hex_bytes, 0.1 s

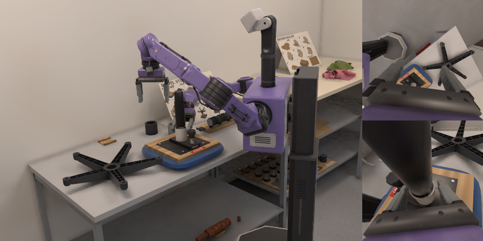R -46 763 1968, -28 57 -77, -94 0 35, 74. L -135 466 1544, 0 100 0, -99 0 17, 94. Base. Camera 1600, -2 34 94, 100 6 0

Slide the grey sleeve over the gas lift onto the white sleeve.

80780372E800800800363800800800800800800000800800800
